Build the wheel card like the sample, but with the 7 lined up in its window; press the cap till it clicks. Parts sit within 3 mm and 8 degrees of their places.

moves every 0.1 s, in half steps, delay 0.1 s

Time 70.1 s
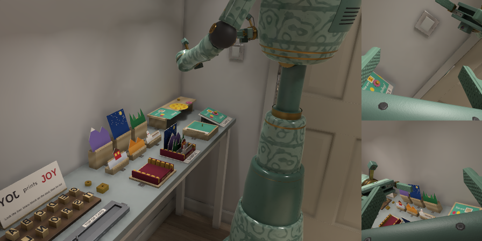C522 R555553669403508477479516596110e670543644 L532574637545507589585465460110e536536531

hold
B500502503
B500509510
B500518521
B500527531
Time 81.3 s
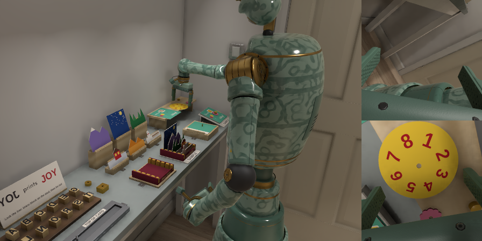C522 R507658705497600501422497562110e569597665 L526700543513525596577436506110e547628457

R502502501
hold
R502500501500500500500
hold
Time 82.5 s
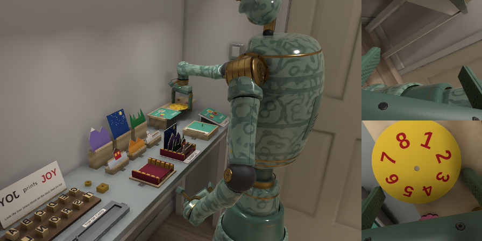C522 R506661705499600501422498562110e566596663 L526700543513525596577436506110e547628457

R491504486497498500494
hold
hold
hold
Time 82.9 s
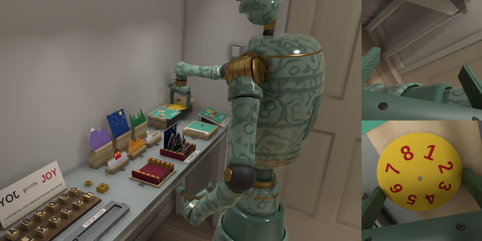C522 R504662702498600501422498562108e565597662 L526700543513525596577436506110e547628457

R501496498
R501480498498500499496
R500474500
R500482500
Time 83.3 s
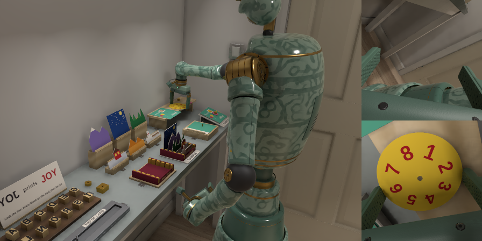C522 R504659702498600500422499562108e565596663 L526700543513525596577436506110e547628457

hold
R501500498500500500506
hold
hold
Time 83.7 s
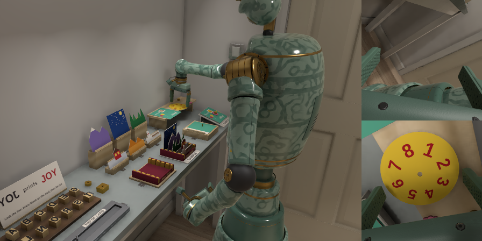C522 R504658702498600500422499562104e565596663 L526700543513525596577436506110e547628457

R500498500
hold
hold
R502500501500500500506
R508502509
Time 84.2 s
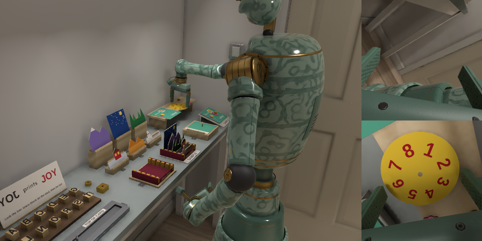C522 R504658702498600500422499562104e566596663 L526700543513525596577436506110e547628457

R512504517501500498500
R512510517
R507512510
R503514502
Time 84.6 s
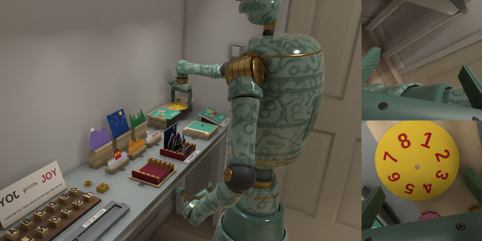C522 R506660705499600500422499562110e565596663 L526700543513525596577436506110e547628457

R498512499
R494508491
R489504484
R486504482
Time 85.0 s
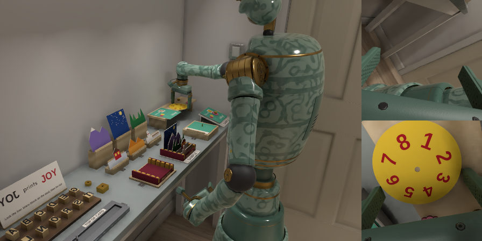C522 R506661704499600501422499563110e565596663 L526700543513525596577436506110e547628457

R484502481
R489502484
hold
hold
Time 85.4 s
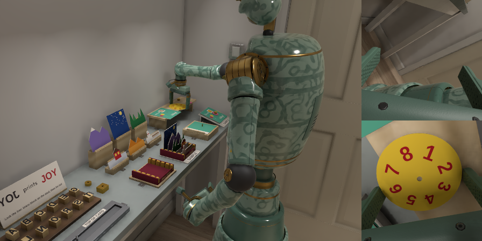C522 R503662702499600501422498563110e564596662 L526700543513525596577436506110e547628457

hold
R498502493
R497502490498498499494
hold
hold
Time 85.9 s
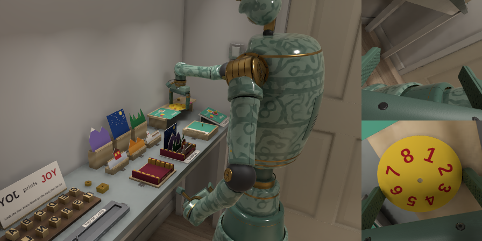C522 R503662701499600501422498562108e564597661 L526700543513525596577436506110e547628457

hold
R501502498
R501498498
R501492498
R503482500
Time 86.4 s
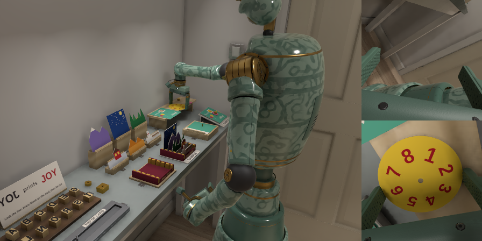C522 R503661701499600501422499562108e564597661 L526700543513525596577436506110e547628457

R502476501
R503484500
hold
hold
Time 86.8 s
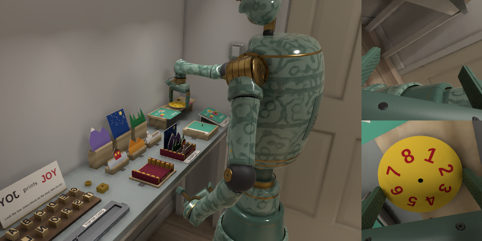C522 R503658701499600501421499562108e565596662 L526700543513525596577436506110e547628457

hold
R501496498500482500500
R502492494500458500500
R509492484500432500500
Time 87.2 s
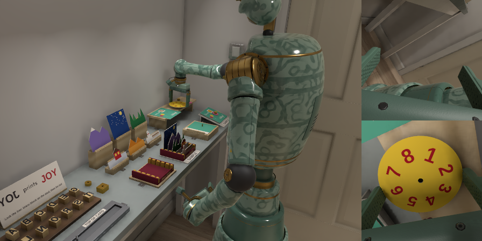C522 R503658700499600501416499555108e565597662 L526700543513525596577436506110e547628457

R515492476500416500500
R520494467500408500500
R523496462501406498500
R527500458500402497500
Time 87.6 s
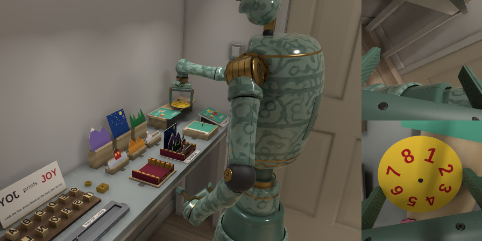C522 R506656695499600501400499498108e571601664 L526700543513525596577436506110e547628457

R528500453500402497500
R529502452498404499500
R529504452498406499500
R532504451500406497500
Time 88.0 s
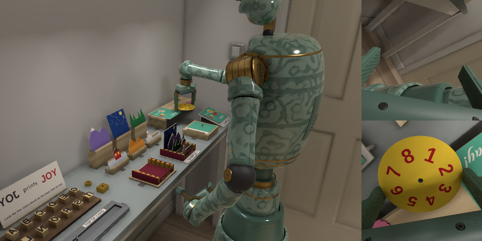C522 R512656686500600500425500434108e580605665 L526700543513525596577436506110e547628457

R532504451501406498500
R531506448498404499500
R534506448498404499500
R534508448498406499500
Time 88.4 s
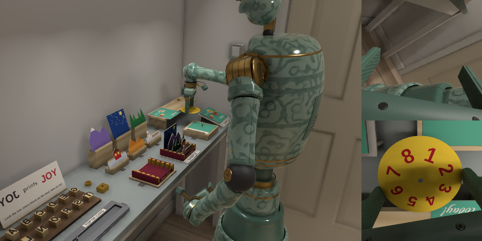C522 R518657675500600500484500401108e589608666 L526700543513525596577436506110e547628457

R534508451498406499500
R534510451498406499500
R534510451498406499500
R535512454498404499500e530514493
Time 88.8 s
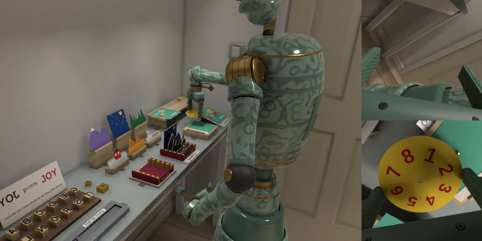C522 R525659665501600500550499414108e596610667 L526700543513525596577436506110e547628457

R534514458500406500500
R533516460500406500500
R530518463498408499500
R523518472498418499500
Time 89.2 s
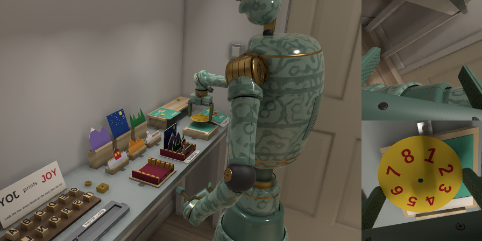C522 R533663655501600500596499473108e604613665 L526700543513525596577436506110e547628457

R516518482500434500500e513514490
R510514490500454500500e508512489
R505510496500474500500
R503504500500488500500
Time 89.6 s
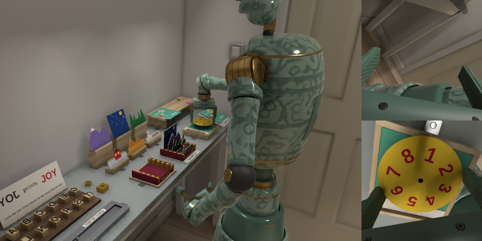C522 R535666652502600500600498506108e605615664 L526700543513525596577436506110e547628457

R500502500
hold
hold
R500504500
R500510500
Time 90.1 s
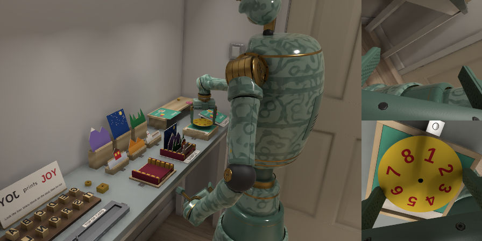C522 R535666652502600500600498510108e606615663 L526700543513525596577436506110e547628457

R500510500
hold
hold
hold
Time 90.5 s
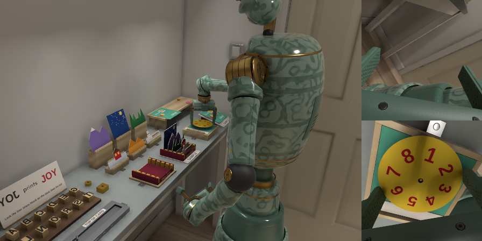C522 R535668653502600500600498509108e606616663 L526700543513525596577436506110e547628457

R501500498
R502502497
R500504497
R498506499
R500506500
hold
